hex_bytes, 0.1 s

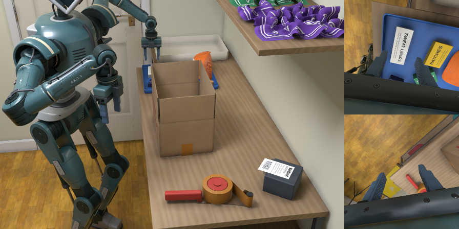R -212 699 1141, 1 100 0, 37 0 93, 70. L -129 929 2121, -1 100 0, 100 1 5, 59. Base. Camera 1828, -1 53 85, 100 1 0

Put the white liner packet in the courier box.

8008008008008008005D87FF7FD80580080080076D800800800
